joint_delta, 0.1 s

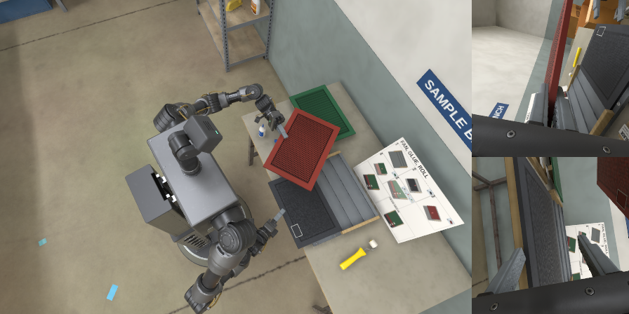R joints -45 15 -3 125 -5 2 98, 319 -240 819, 94 28 -17, 16 5 99, 76. L joints 38 25 -30 88 -66 28 124, 513 42 985, -8 -100 -2, -1 2 -100, 8. Torso joints 739. Base. Camera 37 -358 2161, 17 34 -92, 86 -51 -3

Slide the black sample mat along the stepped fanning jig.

R531505502494496477513500 L496498502498505510491492 B500500500
